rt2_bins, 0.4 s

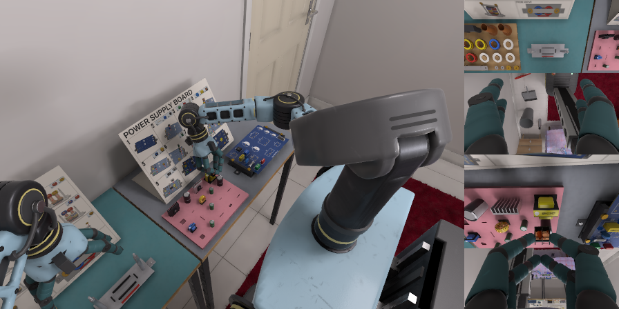R 470 -189 100, -42 0 -91, 1 -100 0, 19, tips 19 -16 131, 19 19 131, -19 5 128, -19 -8 128. L 383 282 319, 0 0 -100, 0 -100 0, 112, tips 19 66 131, 19 -66 131, -19 -66 131, -19 66 131. Base. Camera 70 247 814, 41 -55 -73, -79 -61 2

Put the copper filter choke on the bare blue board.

0 137 59 127 127 128 129 245 128 128 128 128 129 128 128 128 128 128 126 128 128 128 128 128 128 128 0 128 128 128 128 128 128 128 128 128 128 128 128 128 128 128
